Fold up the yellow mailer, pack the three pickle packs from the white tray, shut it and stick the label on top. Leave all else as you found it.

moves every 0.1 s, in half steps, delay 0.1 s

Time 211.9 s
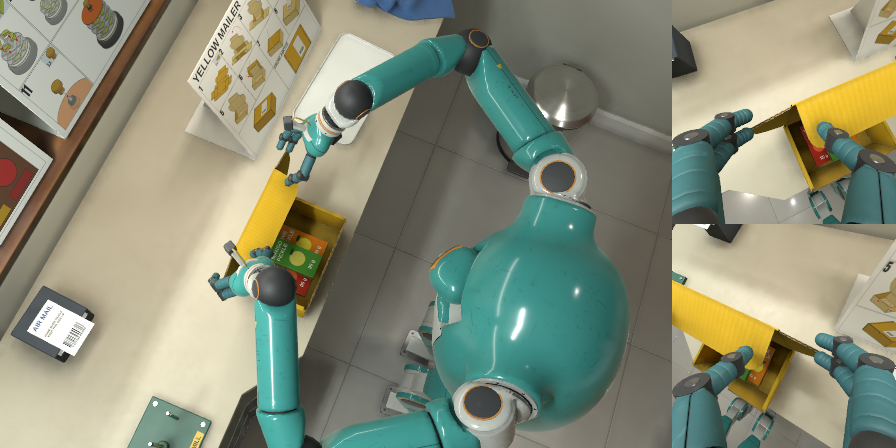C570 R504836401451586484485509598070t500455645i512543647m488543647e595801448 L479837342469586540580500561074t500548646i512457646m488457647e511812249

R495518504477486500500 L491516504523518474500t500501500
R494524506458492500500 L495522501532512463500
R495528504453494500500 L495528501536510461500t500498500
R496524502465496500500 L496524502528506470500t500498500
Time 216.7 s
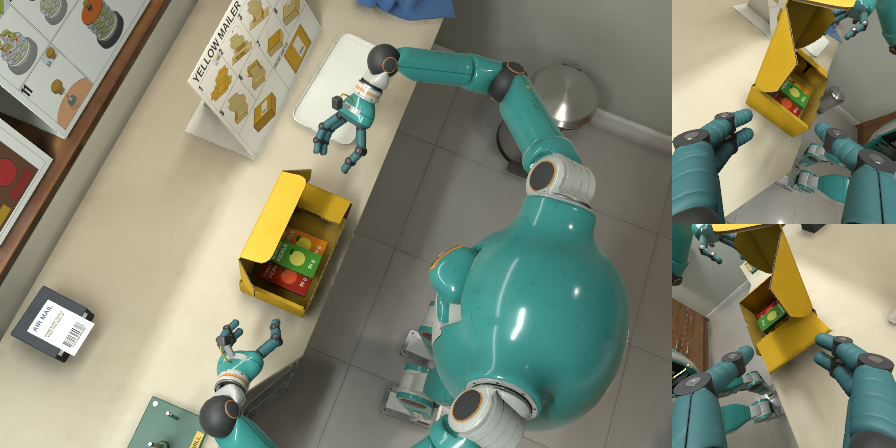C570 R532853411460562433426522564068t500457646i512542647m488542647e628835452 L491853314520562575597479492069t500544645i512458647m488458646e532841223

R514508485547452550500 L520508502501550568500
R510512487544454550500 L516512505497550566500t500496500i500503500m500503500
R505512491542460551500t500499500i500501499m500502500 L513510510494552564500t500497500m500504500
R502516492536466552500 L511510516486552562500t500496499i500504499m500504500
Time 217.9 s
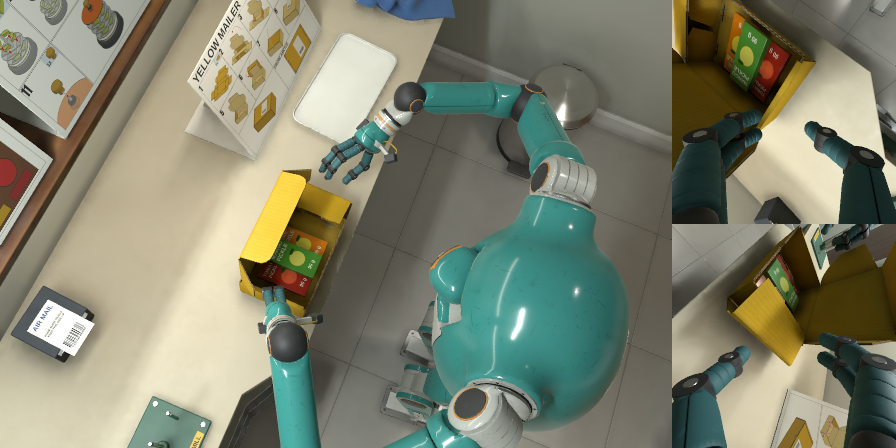C570 R533865406435552444452415477076t500453646i512546647m488546647e645852443 L499862327482589541498541409038t500527645i512471646m488471646e522835235

R497536493528474547500 L510520548481546554500t500498500i500502500m500502500
R497522498517484529500 L506512532489528533500t500501500i500501500m500501500
R498506499507494511500 L503504511495510511500
hold
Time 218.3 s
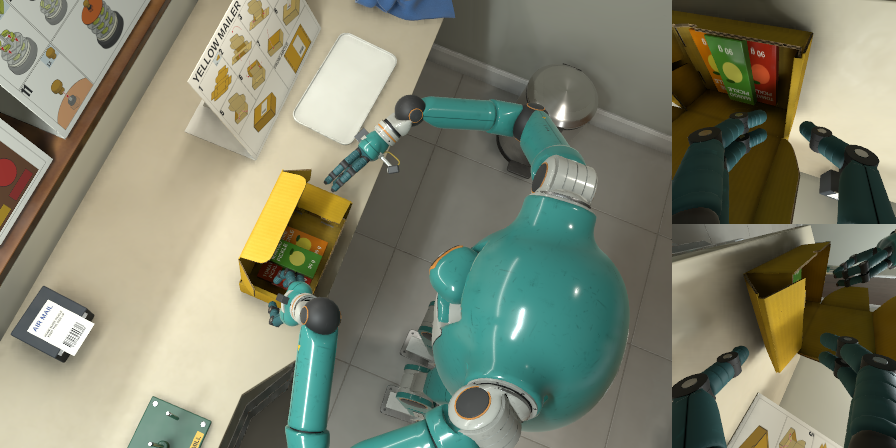C570 R533871405431542441482411457078t500452646i512547647m488547647e647858439 L500865336465586538462524411036t500526645i512473646m488473646e520835241

hold
R503508490496498500500t500501500 L489516503499504502500i500499500m500499500
R504516481494494499500t500505500i500496500m500496500 L479532508494508506500t500497500i500502500m500502500
R504518479491492499500t500504500i500497500m500497500 L478538510493508508500t500498500i500503500
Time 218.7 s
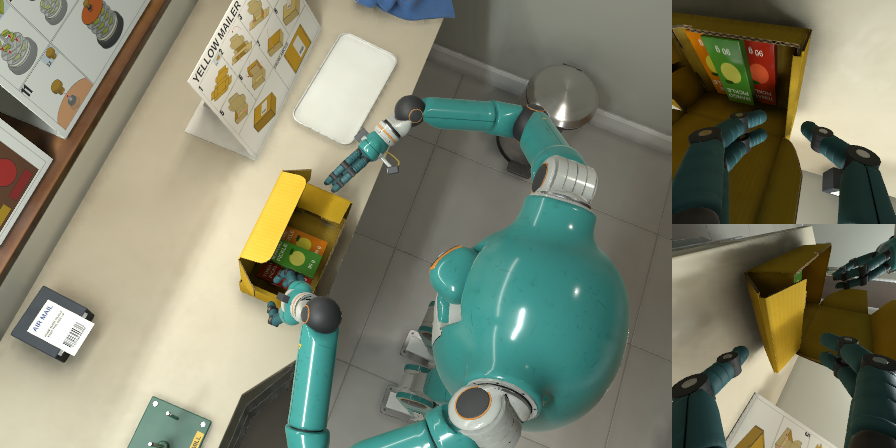C570 R533872403432541440483411459078t500452646i512547647m488547647e647860437 L499867336465586537460522411037t500527645i512473646m488473646e520836242

R498514480491492499500t500504500i500495500m500495500 L481536507494508506500t500496500m500503500
R495514481492492498500i500495500m500495500 L489538503495506504500t500489497i500508498m500508498
R492512483496494500500t500504500i500495500m500495500 L495538501497506505500t500496500i500504500m500504500
R489510484t500504500i500495500m500495500 L497538501t500498501i500503501m500503501
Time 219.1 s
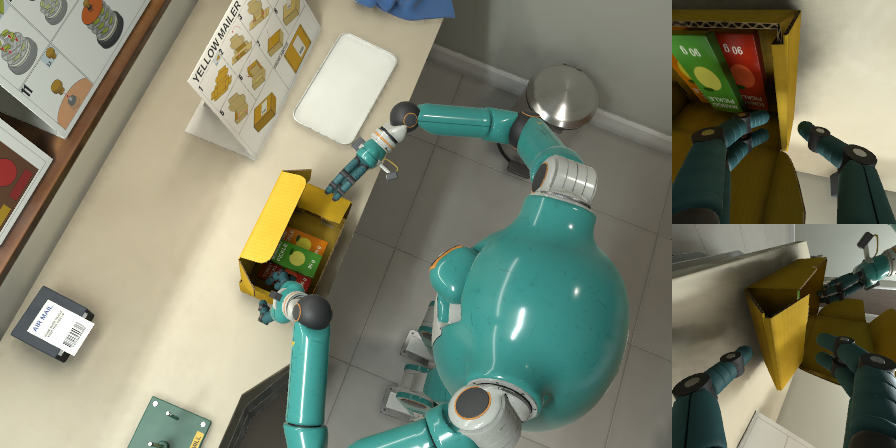C570 R533875399436538434484409463068t500457646i512542647m488542647e644862435 L495875337463586536454517413024t500520644i512479645m488479645e521838242

R486508484t500505500i500495500m500495500 L500538500t500499502i500502501m500502501
R488506488t500501500i500499500m500499500 L502528501i500504501m500504501
R492504493t500506499i500495499m500495499 L500518500t500496500i500505500m500504500
R497502498t500503500i500497500m500497500 L500508500t500496500i500505500m500505500
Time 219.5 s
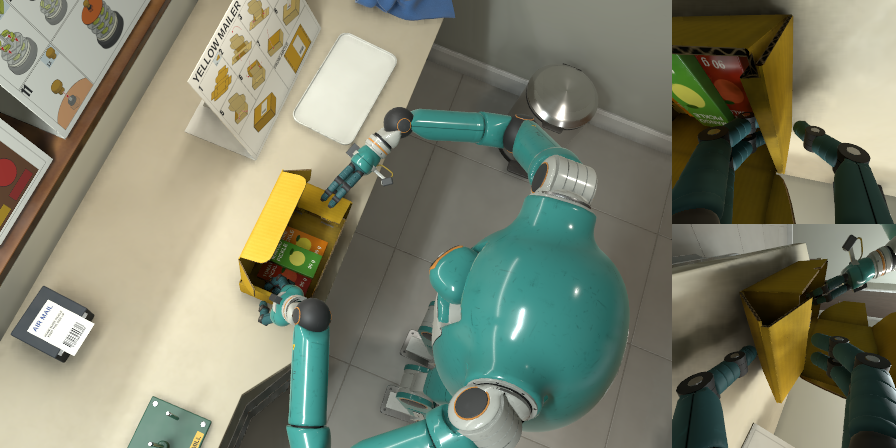C570 R530877396436538433485408463060t500461646i512538647m488538647e642864434 L495882337463586536453516413019t500518645i512482647m488482647e522841242

R498502499501500498500t500505500i500496500m500496500 L500506500t500496499i500503499m500503499
R498502499t500501500i500499500m500499500 L500504500t500490496i500508497m500508497
R498500499503500499500t500504500i500497500m500497500 L500504500t500496500i500505500m500504500
Rt500508499i500495500m500494500 Lt500500501i500500501
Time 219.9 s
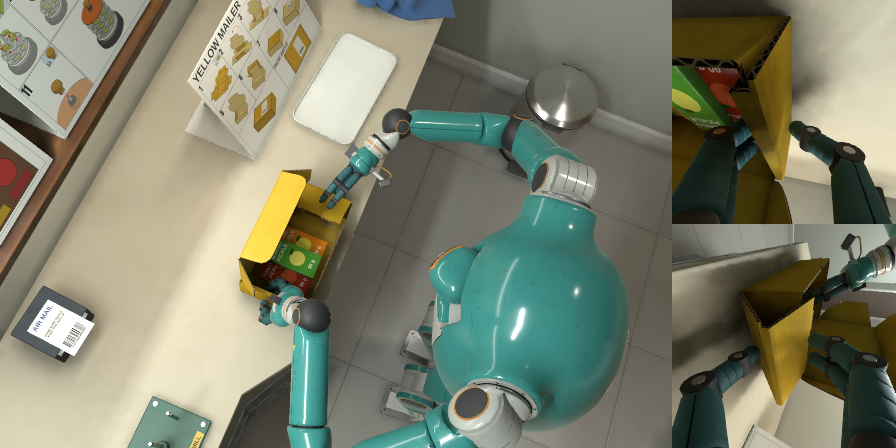C570 R530877396436539433484409462052t500465645i512534646m488534646e641863434 L495883337462585536453516413007t500512644i512487646m488487645e522842242

Ri500494500 Lt500496499i500503499m500502499
Rt500498500i500501500m500501500 Lt500487494i500509496m500508496
R498500499 Lt500481489i500515493m500514493
Rt500495501 Lt500482490m500513494
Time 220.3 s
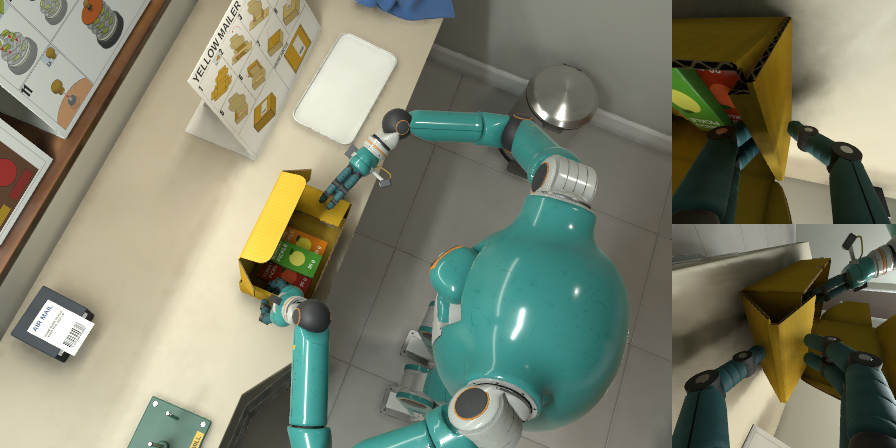C570 R529877395436539434484409462047t500467645i512531646m488532646e641863435 L495884337462586536453516413004t500510644i512489646m488489645e523842242

Lt500482491i500515494m500514494
hold
Rt500501500
Rt500501500
hold
L502498501
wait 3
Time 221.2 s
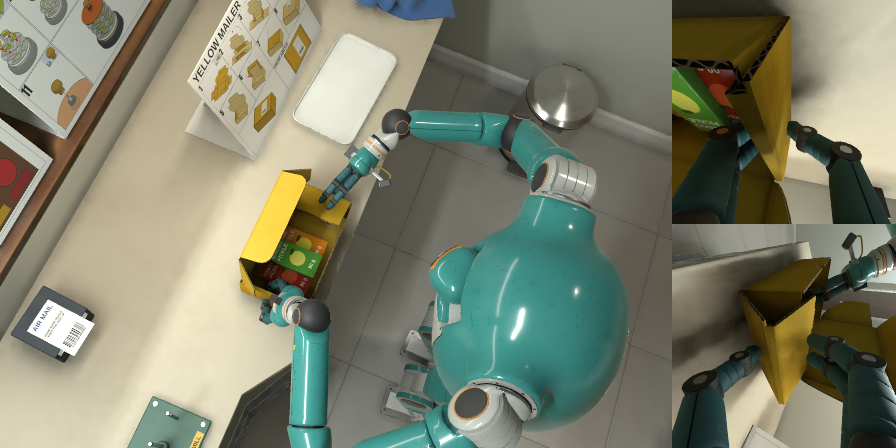C570 R529877395436539434484409462050t500466646i512533646m488533646e641863435 L495884337463586536453516413004t500510644i512489646m488489645e522842242

R498496492516500493500
R494494482529498487500
R493492481534498486500
R493494481535500484500
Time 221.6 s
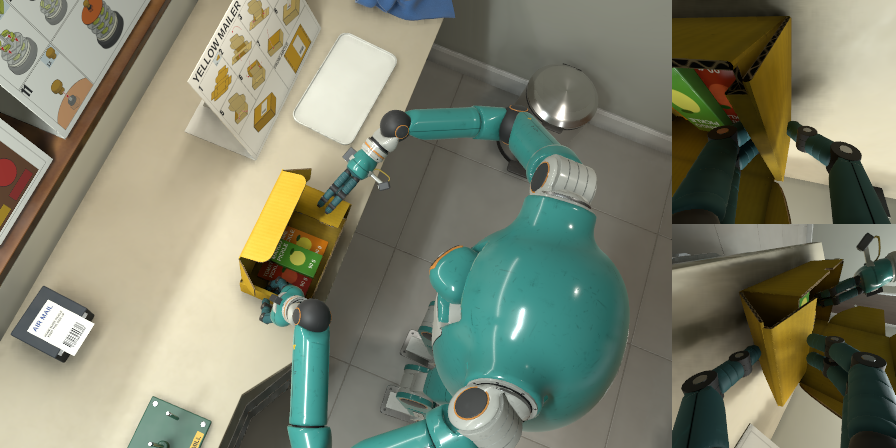C570 R528877393440555441478418447050t500465646i512533646m488533646e636857440 L495884337462586536453516413004t500510644i512489646m488489645e522842242

R492494479535500484500
R493496477534500486500t500502499
R494498480534500486500t500505499i500497500m500497500
R493500481534500486500t500509498i500494499m500494499
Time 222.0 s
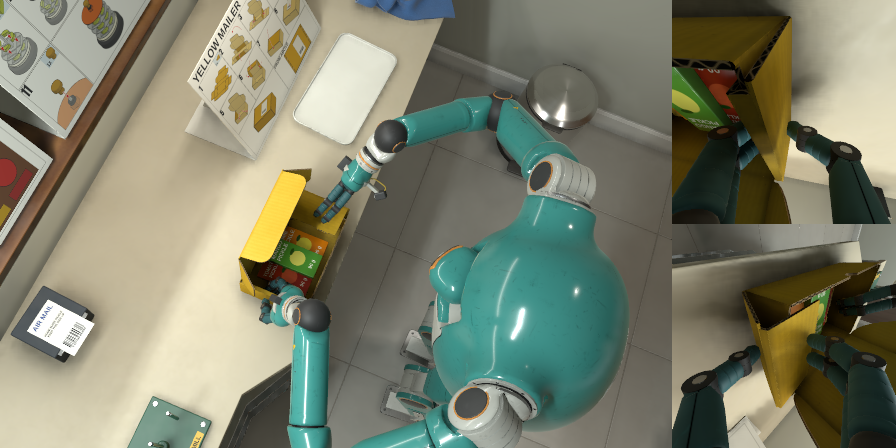C570 R527876389447574459469438428049t500466645i512532646m488533646e624851443 L495884337462586536453516413004t500510644i512489646m488489645e522842242

R493502481535498484500t500513497i500491498m500491498
R493506484535498484500t500518495i500488497m500488497
R496508488534500486500t500517495i500487497m500489497
R498510492531500488500t500511497i500491499m500493499
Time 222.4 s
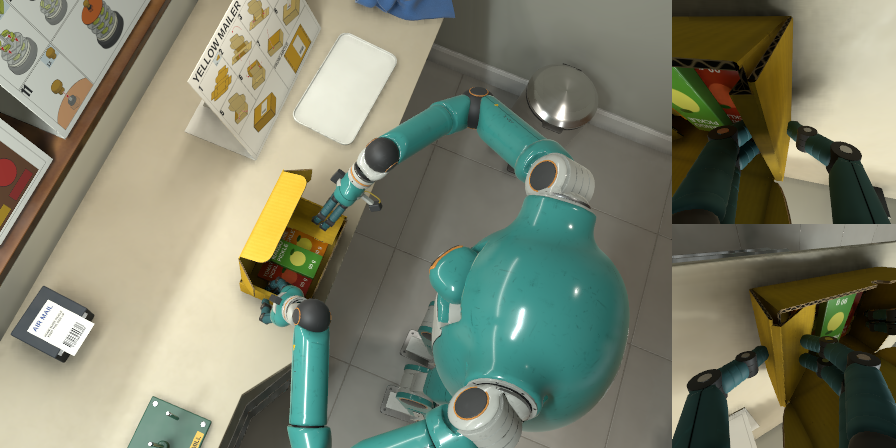C570 R526878387456588481464463414026t500478643i512522644m488520644e609847441 L495884337462586535453516413004t500510644i512489646m488489645e522842242

R499512495525500489500t500513497i500490498m500492499
R498512496519500493500i500491499
R499514497514498492500t500509498i500494499m500496500
R500514496511498493500t500510498i500493499m500494499
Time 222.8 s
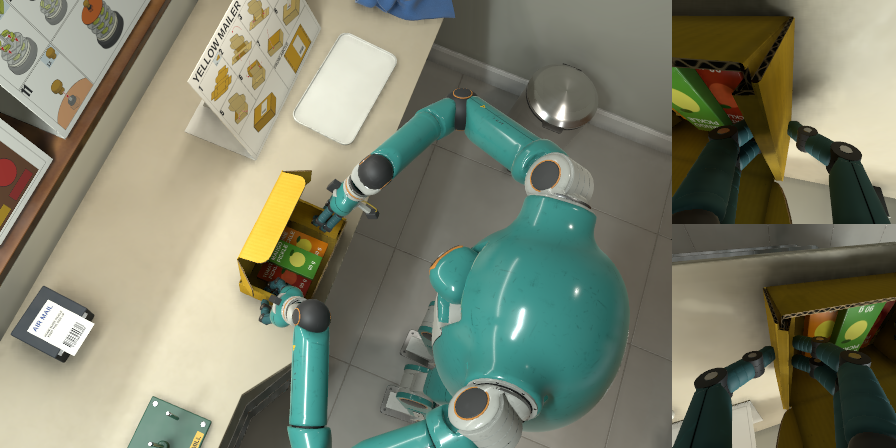C570 R526879387462592495462480410012t500485642i512515644m488514643e601845439 L495884337462586535453515413004t500510644i512490646m488489645e523841242

R500514496511500493500t500507498i500495499
R500514496510500495500t500510498i500493499m500492498
R500516496507498497500t500510497m500493498
R501516498501496498500t500510497m500493498
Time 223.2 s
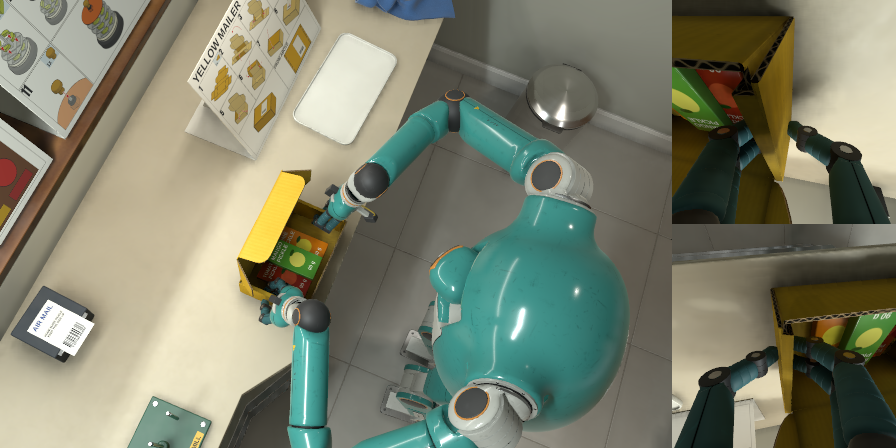C570 R526881388465594503461488409005t500488641i512510643m488510642e598844437 L495884337462586535453515413004t500510644i512490646m488489645e523842242

R501518498499496497500t500510497i500496499
R503520499499496497500t500513496i500492498m500490497
R502520501m500489496
R503522502499498497500i500491497
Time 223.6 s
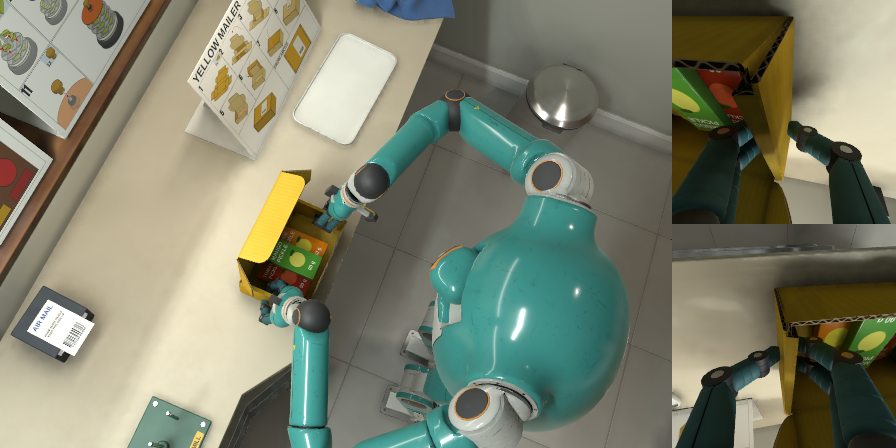C570 R526881388465593503463489408003t500490641i512511644m488511643e598844438 L495884337462586535453515413004t500510644i512490646m488489645e523842242

R503522502499498497500t500513495i500490496m500491497
R502522501499496497500
hold
R502522501
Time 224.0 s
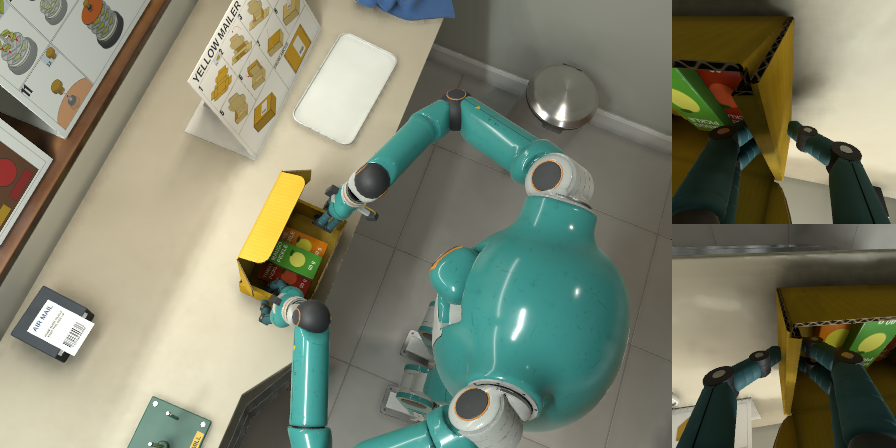C570 R526881388464593503465489407003t500491641i512512644m488511643e599844438 L495884337462586535453515413004t500510644i512490646m488489645e523842242

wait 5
R503522499498500496500t500509497i500492497m500492498 Lt500484492i500512494m500510496
Rt500507498i500493498m500494499 Lt500487494i500509496m500508498
R502522501497500498500t500505499i500495498m500495499 Lt500490496i500507497m500505499
R502518501496500500500t500504499m500495499 Lt500493497i500505498m500504499
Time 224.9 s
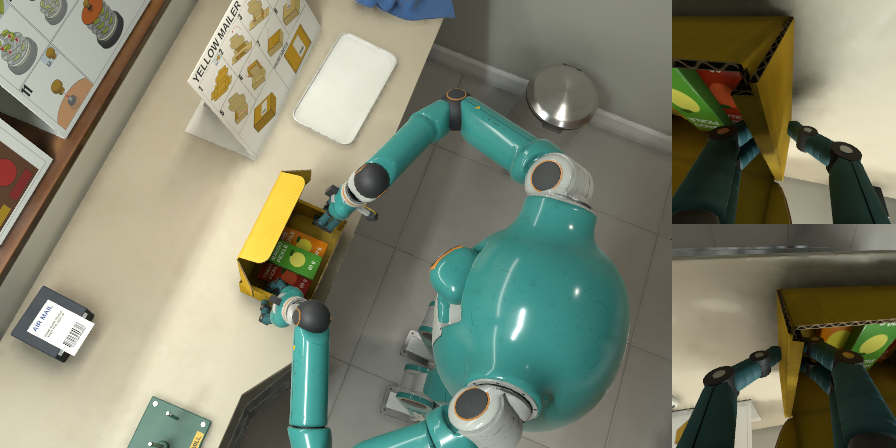C570 R526883388465594502464489407004t500490642i512512645m488512644e599844438 L495884337462586535453516413005t500511644i512489646m488489646e522842242

Rt500504499i500496499m500496499 Lt500497499i500502499m500501499
R502512501496498500500 Lt500500499i500500499m500500499
Rt500505499i500495499m500495499 L501498503500498500500t500501500i500498500m500498500
R503512499494500499500 L502496501499496497500t500499499i500499500m500500499
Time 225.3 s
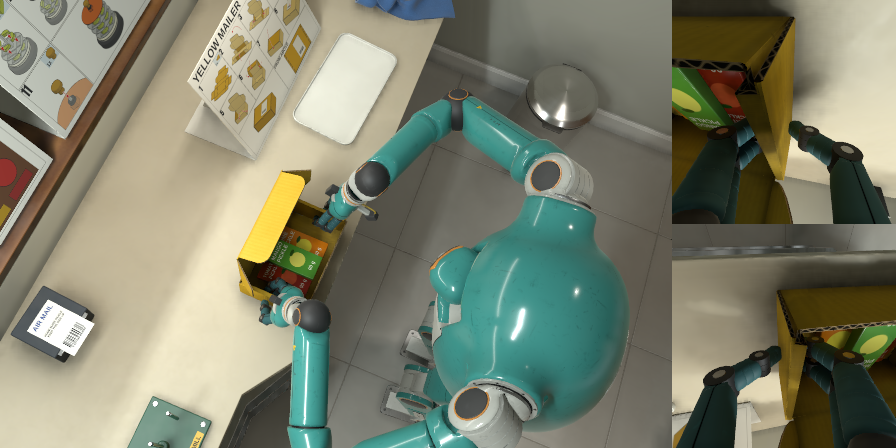C570 R526883389464593500465486407005t500490642i512512645m488512645e600844439 L495883337462585535454516413008t500514645i512488646m488488646e522842242

R503514499493500500500t500504499 L502492501499496497500t500499499i500499500m500499500
R502514501493500500500 L502490501499496497500t500502499i500496500m500496500
R502512501495500501500 L503486499499494497500t500506500i500493501m500493501
R502512501495500501500 L501484498500494496500t500506500i500495501m500495501
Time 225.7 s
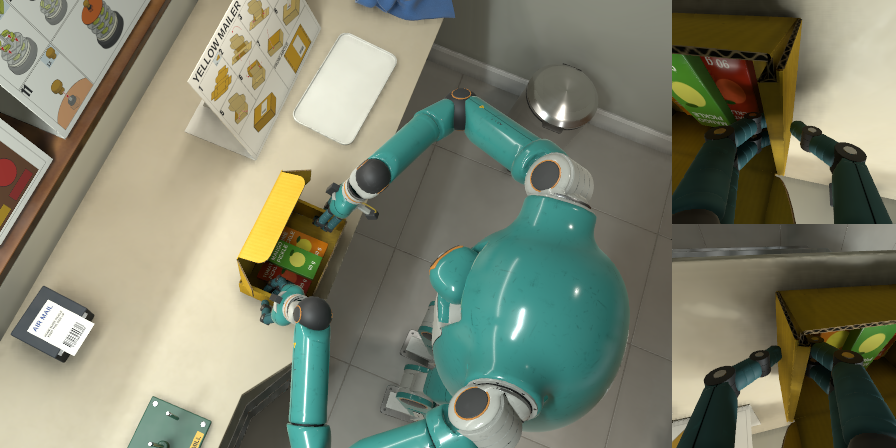C570 R526883389462593497465482408005t500490642i512512645m488512645e603845439 L496881337462586534457516411015t500517645i512485646m488485646e522841243

R502512501493500500500 L501484498499496497500t500507501i500494501m500494501
R503512499493500500500 L501482498498496496500t500504500
R503512499493500500500 L501472498495498497500t500502500
R502512501493500500500 L503464499492500498500t500501500i500498500m500498500
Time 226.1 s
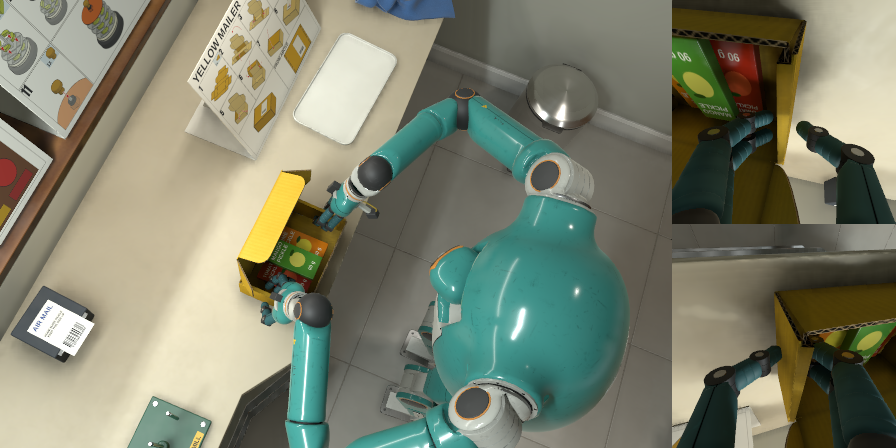C570 R526884389461592493465478409005t500490642i512512645m488512645e605846440 L496876337464588532460516410026t500523645i512479647m488479647e520838245

R502512501493500500500 L504460498492500498500i500498500
R503512499493500500500i500496499 L503458499492500498500m500499500
R503510499492498502500 L503462499491500499500m500499500
R503510499492498502500 L503470502492500498500
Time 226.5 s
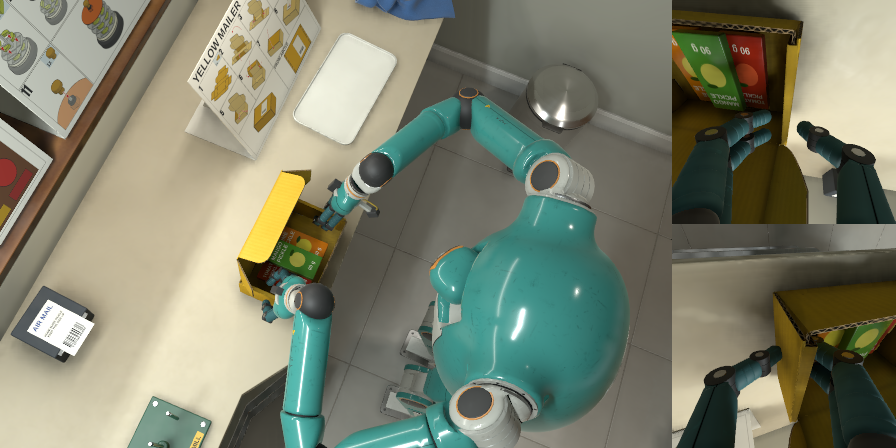C570 R526884389459591489466473410005t500490642i512512645m488513645e607846441 L497867336465590526460511409028t500523645i512478647m488478647e517833248

R501510498493500500500 L504480512495500497500
R501510498495500501500 L508490526499502495500i500501500
R501510498495500501500 L520496552500502493500t500497499i500504499m500503499
L529496579501500494500t500498500i500502500m500502500
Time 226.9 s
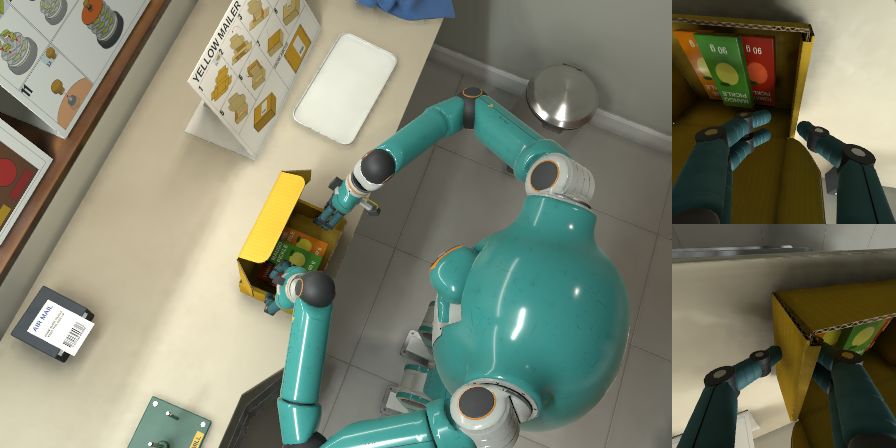C570 R526884389458589486466470411005t500490642i512512645m488513646e609847441 L500864342468592525460511409027t500523645i512479647m488478646e515832256

R503510499494500499500 L537498597503500495500t500498500i500502500m500502500
R503510499493500500500 L538498600503500495500t500499501
L532498590503500495500t500498500i500502500m500502500
R501508498496500500500m500493497 L528500580502502497500t500499500i500501500
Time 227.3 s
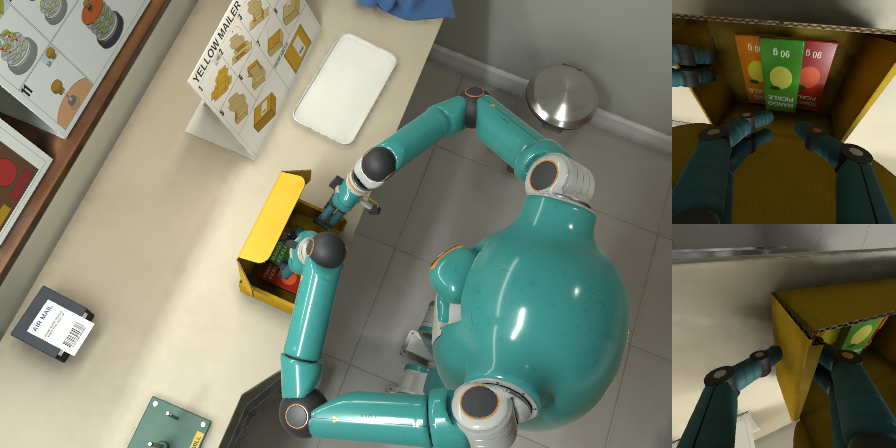C570 R526884389457589483466467412005t500491642i512512645m488513646e611847442 L508863363472592526460514409023t500520645i512481647m488480646e514832277

L521502569500502496500t500498499i500503499m500502499
L518504563t500501500i500501500m500499500
L517506557499500497500t500497499i500502499m500502499
L514508553498500496500t500499501i500500501m500501501
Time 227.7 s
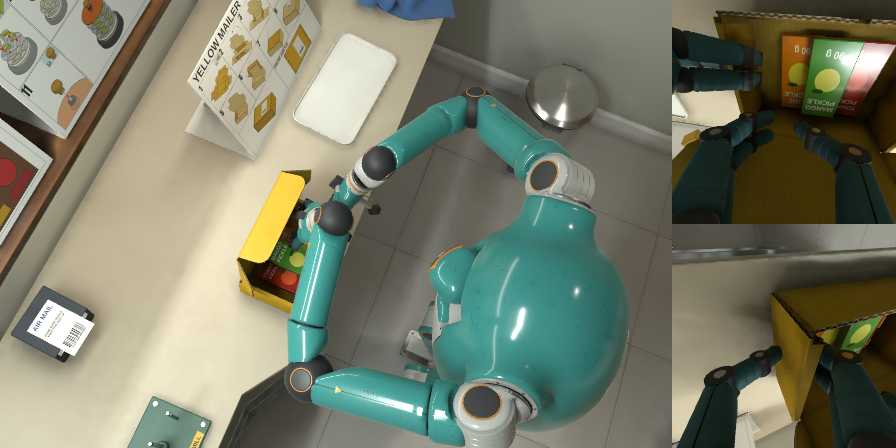C570 R526884389457589483466466412005t500491642i512512645m488513646e611847442 L512864377475593526460514409020t500519645i512482646m488481646e517831290

R501506498 L512510549498500496500t500498500i500501500m500501500
L509510543499500497500t500495498i500505499m500504499
L506506525t500501500i500499500m500500501
L502502508501502498500t500502501i500499501m500499501
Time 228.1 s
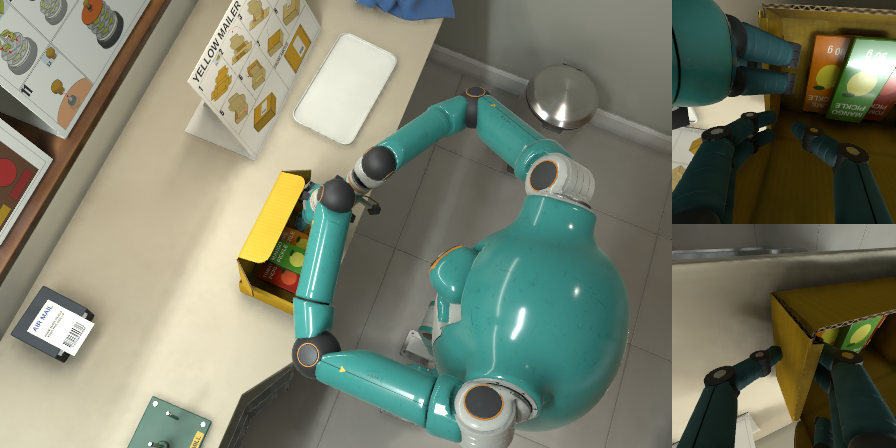C570 R526884389457589483466466412005t500490642i512512645m488513646e611847442 L514866386477594525460514409016t500517644i512484646m488483646e520830299

hold
Li500499500
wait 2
L498502499
hold
L498502499
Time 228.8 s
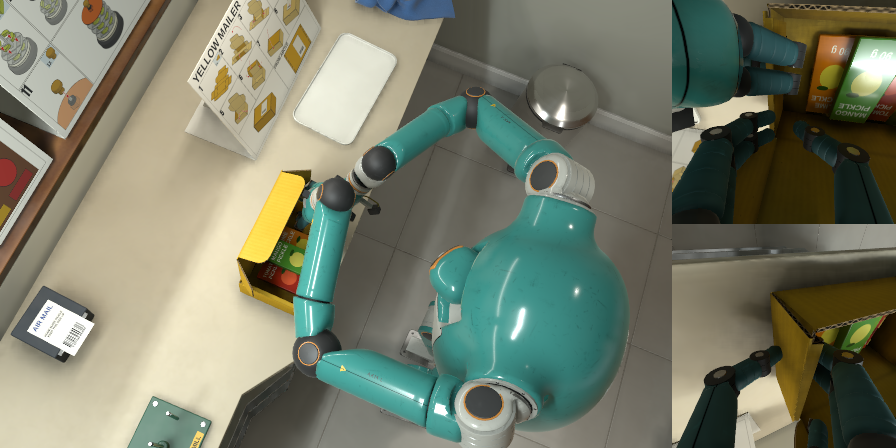C570 R526884389457589483466466412005t500490642i512512645m488513646e611847442 L514866385477594525460515410019t500519645i512483646m488482647e520830299

hold
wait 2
Rt500503499i500497499m500492496 L501512503
L502522504
L501524503
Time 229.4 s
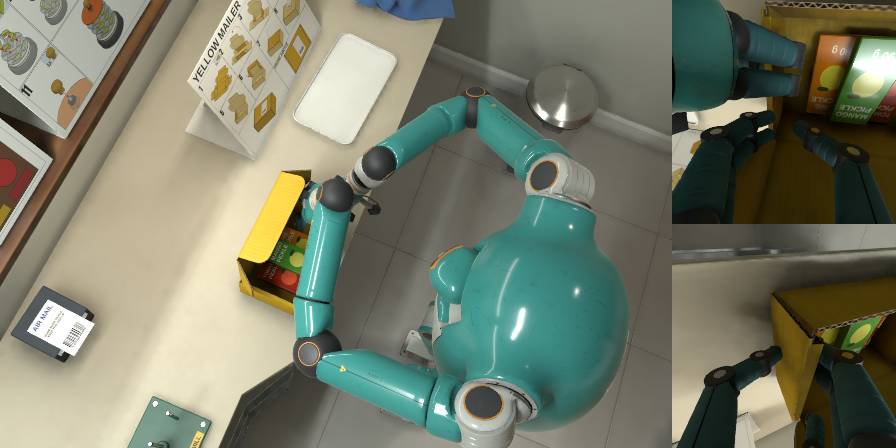C570 R526884389457589483466466412005t500490642i512512645m488513645e611847442 L514869386478594525460514410019t500519645i512483646m488482647e520831299

L499518502
L499516497
L498516496i500499501
L498516496i500499502
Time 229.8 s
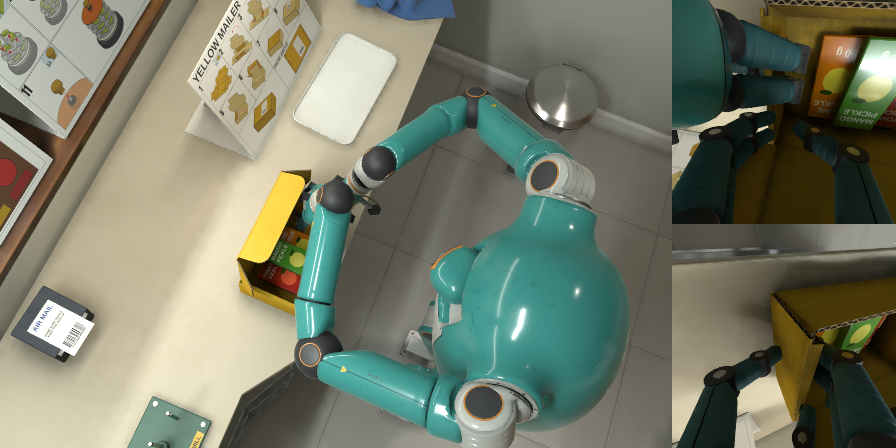C570 R526884389457589483466466412005t500490642i512512645m488513645e611847442 L514870386478594526460516410019t500519645i512483645m488482647e521832298

hold
hold
Li500498503
hold
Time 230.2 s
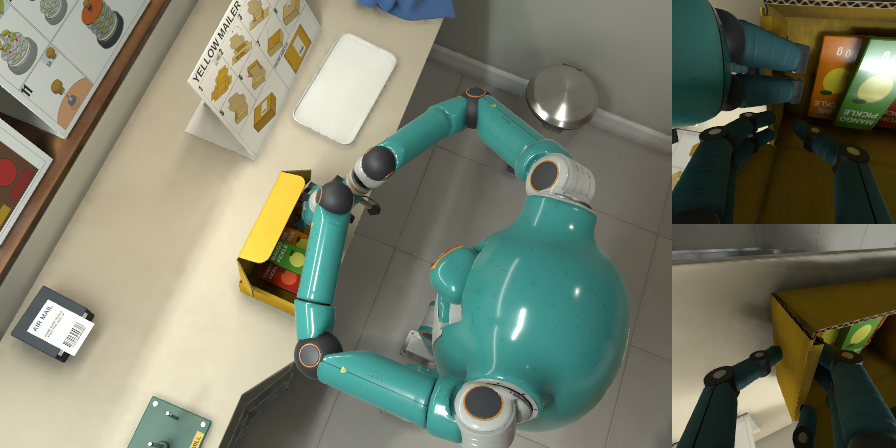C570 R526884389457589483466466412005t500491642i512512645m488513645e611847442 L514870386478594527460516410019t500519645i512483645m488482647e521832298

hold
hold
L498520496i500497503
L499524495
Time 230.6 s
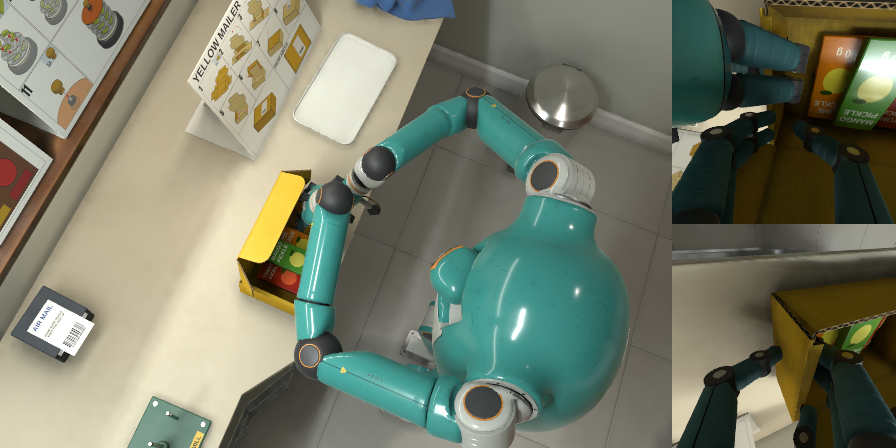C570 R526884389457589483466466412005t500490642i512512645m488513645e611847442 L514870386478594527460516410019t500519645i512483646m488482647e520832298

L497528493
L497532493i500496503
Li500496504
hold
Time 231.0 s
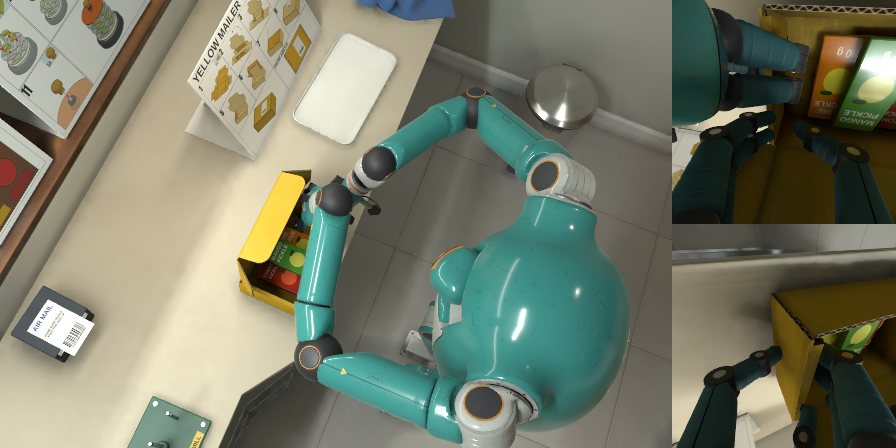C570 R526884389457589483466466412005t500491642i512512645m488513645e611847442 L514870386478594528460517410019t500519645i512483645m488482647e520833297

hold
Li500496505
Li500495505
hold
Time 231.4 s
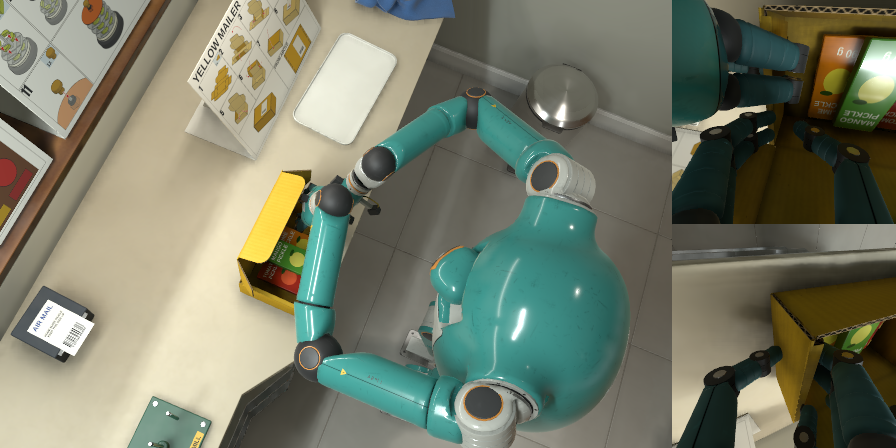C570 R526884389457589483466466412005t500491642i512512645m488513645e611848442 L514870386478594528460518410019t500519645i512483646m488482647e520833297

hold
R500506500 L499532495
Li500494505
R500508500 L499534495
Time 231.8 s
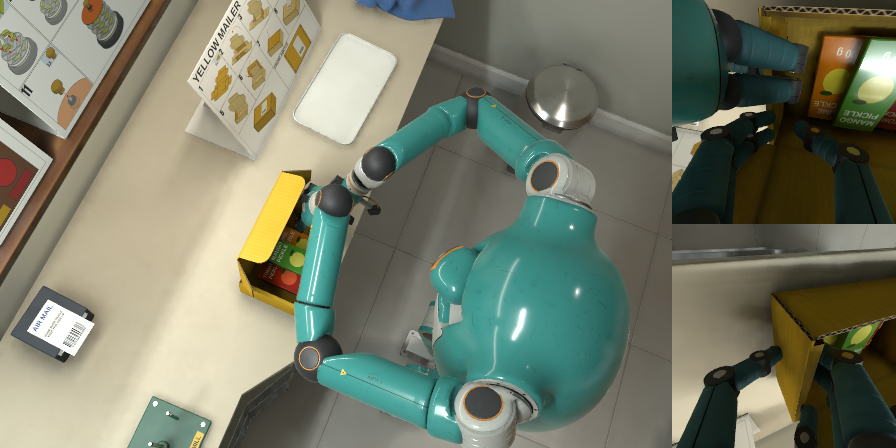C570 R526884389457589483466466412005t500491642i512513645m488514645e611848442 L514870386478593528460518410019t500519645i512483646m488482647e520833297

R500510500
L499536495
R501510498 Li500494504
Rt500502500m500491496 Li500493504
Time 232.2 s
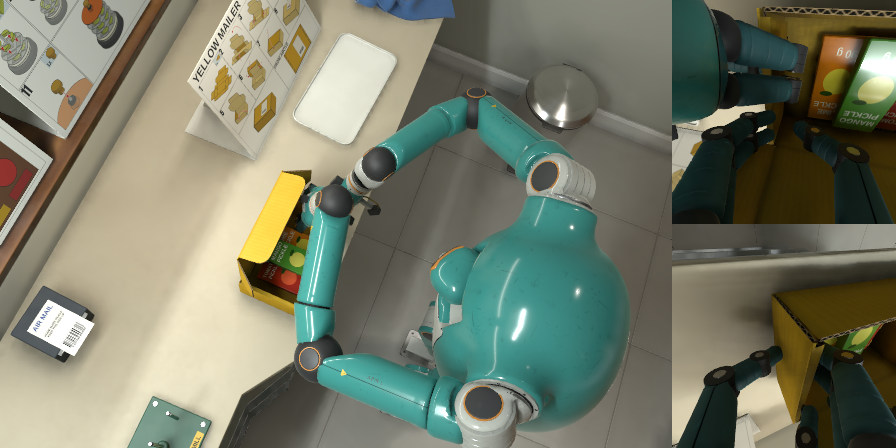C570 R526885389457588483466466412005t500491642i512513645m488514645e611848442 L514870386478593528460518410019t500519645i512483646m488482647e520833297

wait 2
R500504500 L499518497
R500502500 L501502498
R500500500 L503492499i500494504
L504486498i500495503
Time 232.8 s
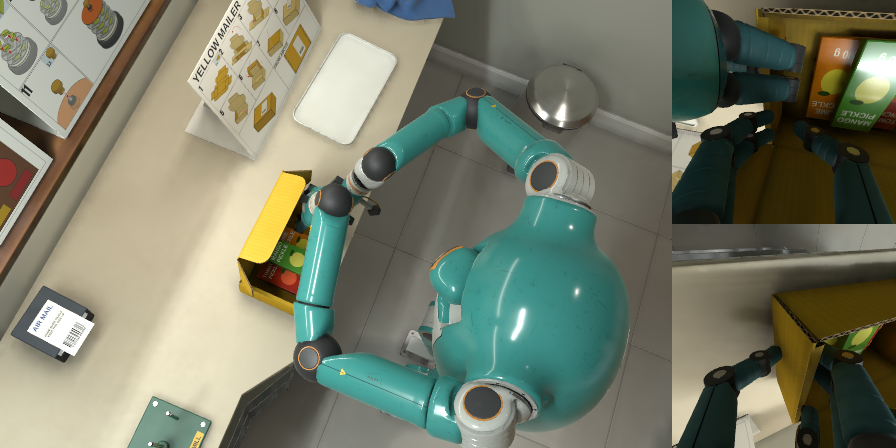C570 R526885389457589482466466412005t500490642i512513645m488513645e611848442 L514870385478594526460516410020t500519645i512481648m488482647e520832298

L503484490i500499500
Rt500500501i500499500m500494498 L501488482t500501500i500504497
L499494471499500502500
L494496459t500502500i500502497m500498500
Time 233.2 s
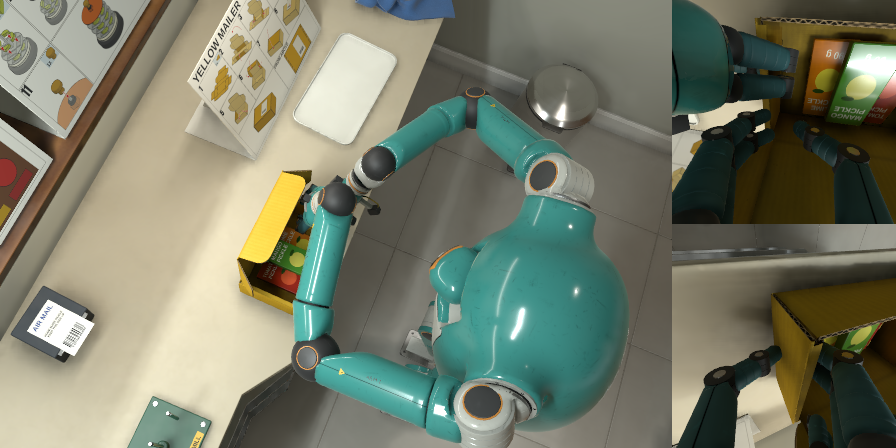C570 R526884389457589482466466412007t500489643i512513646m488513645e611848442 L515866382477594525460515410021t500519645i512480648m488482647e519831295

Rm500495498 L485498437498498503500
R500502500t500501500i500499500m500496499 L476498416t500502500i500498499m500497500
R500500500500500500500i500499500m500499500 L474500405498500503500
Rt500499500i500501500m500501500 L471502401498500503500t500502500
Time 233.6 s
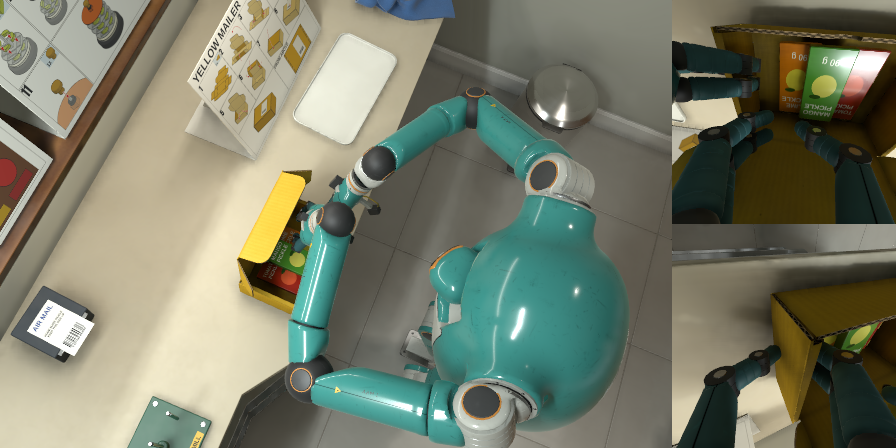C570 R526884389457589482467466412008t500488644i512513646m488514646e611847442 L510865365474593525460513409025t500521645i512480646m488479647e515833280

R500500500503500499500t500498500i500502500m500502500 L470504400
R501500498505500499500t500500499i500500499m500500499 L470504400i500499500m500499500
R501500498507500497500t500499500i500501500m500500499 L473506406501500498500t500501500
R500502500505500496500t500497500i500504500m500503500 L476508413
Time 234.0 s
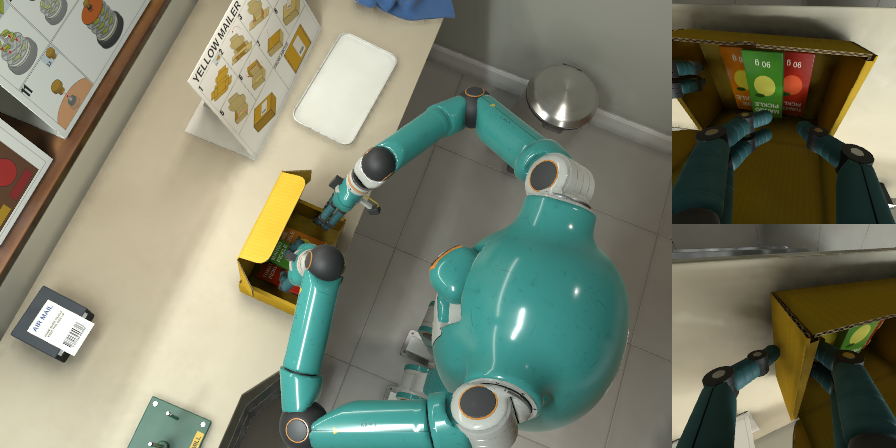C570 R526883389457589484467468411010t500487644i512514646m488515646e609847441 L504865346473593525460512409027t500523645i512479646m488479647e515833258

R500502500505500496500t500496500m500504500 L485510437502502497500
R501502498504500498500t500495500i500504500 L494514464505504496500t500499500m500501500
Rt500495501i500503500m500502500 L501532482509506494500i500501500
R502502501501500498500m500502501 L503548490512508491500i500499500
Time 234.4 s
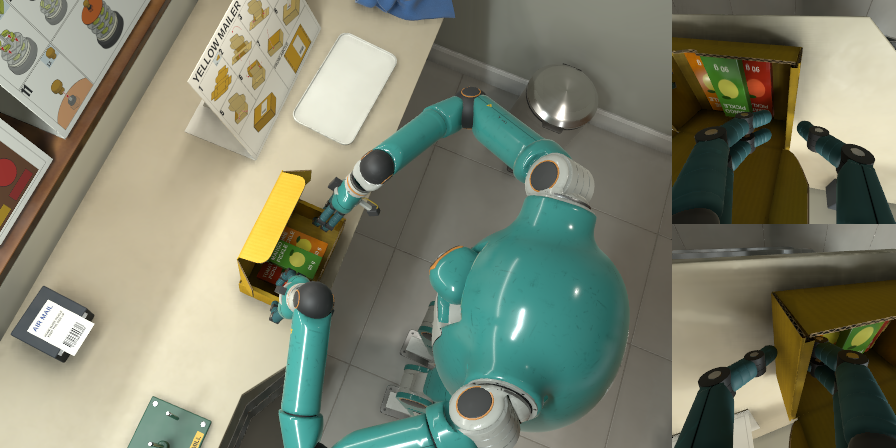C570 R526883389459590487466472410018t500482644i512518646m488518645e608846441 L502867334475593528458516411027t500523645i512478646m488479647e518835244

Rt500497501i500502500 L503556495512510491500t500496499i500503500m500503499
R500502500t500498501i500501501 L502552497511510493500t500497500m500503500
L501540498509508494500t500498500i500502500m500502500
Rm500501500 L500526500508504495500t500495499i500504499m500505499
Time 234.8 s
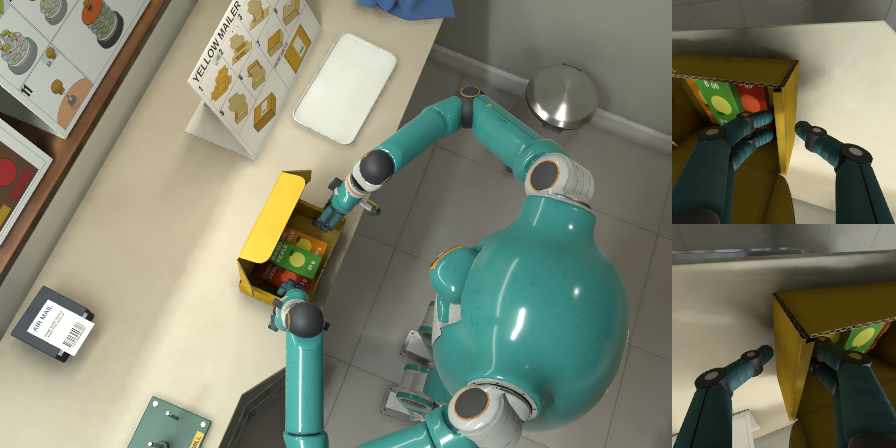C570 R526883389460591488466473410024t500479645i512520646m488520646e607846441 L503878333483591538453526416022t500520645i512481646m488481647e523840238

L500518500507502497500t500499500i500501500m500501500
L500516500505502496500t500497499i500503499m500503499
L500512500504502498500t500498501i500502501m500502501
L500510500504502498500t500497501i500503501m500504501
